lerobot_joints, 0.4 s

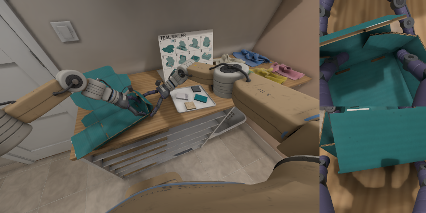R joints 83 13 -105 37 -42 64 125, 499 -65 39, -17 85 -50, 98 19 0, 126, tips 0 -75 146, 0 74 147. L joints 77 11 -73 66 -62 5 144, 483 -30 44, 6 -67 -74, -100 -10 0, 74, tips 0 45 146, 0 -45 147. Torso joints 465. Base. Camera 101 -22 481, 63 -18 -76, -28 -96 0
{"right_j1.pos": 82.6, "right_j2.pos": 13.3, "right_j3.pos": -104.9, "right_j4.pos": 36.6, "right_j5.pos": -42.5, "right_j6.pos": 63.9, "right_j7.pos": 124.7, "right_grip.pos": 100, "right_thumb_x.pos": 0.0, "right_thumb_y.pos": -75.0, "right_thumb_z.pos": 146.2, "right_index_x.pos": 0.0, "right_index_y.pos": 74.2, "right_index_z.pos": 146.6, "left_j1.pos": 76.9, "left_j2.pos": 11.1, "left_j3.pos": -72.8, "left_j4.pos": 65.9, "left_j5.pos": -61.6, "left_j6.pos": 4.6, "left_j7.pos": 144.5, "left_grip.pos": 59, "left_thumb_x.pos": 0.0, "left_thumb_y.pos": 45.3, "left_thumb_z.pos": 146.0, "left_index_x.pos": 0.0, "left_index_y.pos": -45.0, "left_index_z.pos": 146.5, "t1.pos": 465.1, "forward.pos": 0.0, "left.pos": 0.0, "turn_left.pos": 0.0}

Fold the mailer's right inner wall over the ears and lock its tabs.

{"right_j1.pos": 89.1, "right_j2.pos": 14.5, "right_j3.pos": -111.3, "right_j4.pos": 36.3, "right_j5.pos": -44.3, "right_j6.pos": 68.1, "right_j7.pos": 124.5, "right_grip.pos": 82, "right_thumb_x.pos": 0.0, "right_thumb_y.pos": -59.6, "right_thumb_z.pos": 145.6, "right_index_x.pos": 0.0, "right_index_y.pos": 57.7, "right_index_z.pos": 146.1, "left_j1.pos": 78.8, "left_j2.pos": 18.6, "left_j3.pos": -68.8, "left_j4.pos": 73.7, "left_j5.pos": -68.8, "left_j6.pos": 6.0, "left_j7.pos": 149.3, "left_grip.pos": 59, "left_thumb_x.pos": 0.0, "left_thumb_y.pos": 45.4, "left_thumb_z.pos": 146.1, "left_index_x.pos": 0.0, "left_index_y.pos": -44.9, "left_index_z.pos": 146.5, "t1.pos": 465.1, "forward.pos": 0.0, "left.pos": -0.1, "turn_left.pos": 0.0}
